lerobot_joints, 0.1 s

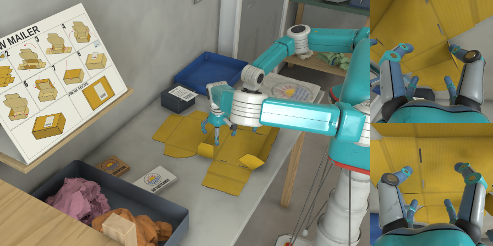R joints 76 29 -81 87 80 -78 27, 456 -73 873, 0 1 -100, 70 72 1, 92, tips 0 -54 123, 62 0 123, 0 51 123, -55 0 124. L joints 90 37 -98 80 107 -55 -22, 515 98 913, 1 -22 -97, -24 95 -22, 90, tips 0 51 123, 52 0 123, 0 -52 123, -52 0 123. Torso joints 482. Base. Camera 115 1286 1868, 34 -73 -59, -91 -42 1
{"right_j1.pos": 75.7, "right_j2.pos": 29.2, "right_j3.pos": -81.1, "right_j4.pos": 86.8, "right_j5.pos": 79.7, "right_j6.pos": -77.6, "right_j7.pos": 27.3, "right_grip.pos": 73, "right_thumb_x.pos": 0.0, "right_thumb_y.pos": -54.1, "right_thumb_z.pos": 123.5, "right_index_x.pos": 62.2, "right_index_y.pos": 0.0, "right_index_z.pos": 122.6, "right_middle_x.pos": 0.0, "right_middle_y.pos": 51.1, "right_middle_z.pos": 123.3, "right_ring_x.pos": -54.7, "right_ring_y.pos": 0.0, "right_ring_z.pos": 123.9, "left_j1.pos": 89.7, "left_j2.pos": 37.4, "left_j3.pos": -98.4, "left_j4.pos": 80.3, "left_j5.pos": 107.3, "left_j6.pos": -55.3, "left_j7.pos": -21.9, "left_grip.pos": 71, "left_thumb_x.pos": 0.0, "left_thumb_y.pos": 51.4, "left_thumb_z.pos": 123.3, "left_index_x.pos": 52.2, "left_index_y.pos": 0.0, "left_index_z.pos": 123.3, "left_middle_x.pos": 0.0, "left_middle_y.pos": -51.7, "left_middle_z.pos": 123.4, "left_ring_x.pos": -51.7, "left_ring_y.pos": 0.0, "left_ring_z.pos": 123.4, "t1.pos": 481.6, "forward.pos": 0.0, "left.pos": 0.0, "turn_left.pos": 0.0}

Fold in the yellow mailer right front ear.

{"right_j1.pos": 76.0, "right_j2.pos": 37.7, "right_j3.pos": -81.3, "right_j4.pos": 101.0, "right_j5.pos": 80.4, "right_j6.pos": -78.7, "right_j7.pos": 33.3, "right_grip.pos": 72, "right_thumb_x.pos": 0.0, "right_thumb_y.pos": -51.7, "right_thumb_z.pos": 123.5, "right_index_x.pos": 52.8, "right_index_y.pos": 0.0, "right_index_z.pos": 123.3, "right_middle_x.pos": 0.0, "right_middle_y.pos": 51.8, "right_middle_z.pos": 123.3, "right_ring_x.pos": -51.6, "right_ring_y.pos": 0.0, "right_ring_z.pos": 123.1, "left_j1.pos": 94.0, "left_j2.pos": 34.1, "left_j3.pos": -103.7, "left_j4.pos": 85.4, "left_j5.pos": 104.4, "left_j6.pos": -56.9, "left_j7.pos": 1.0, "left_grip.pos": 71, "left_thumb_x.pos": 0.0, "left_thumb_y.pos": 51.1, "left_thumb_z.pos": 123.3, "left_index_x.pos": 51.9, "left_index_y.pos": 0.0, "left_index_z.pos": 123.3, "left_middle_x.pos": 0.0, "left_middle_y.pos": -52.0, "left_middle_z.pos": 123.4, "left_ring_x.pos": -52.0, "left_ring_y.pos": 0.0, "left_ring_z.pos": 123.4, "t1.pos": 481.0, "forward.pos": 0.1, "left.pos": 0.0, "turn_left.pos": 0.0}
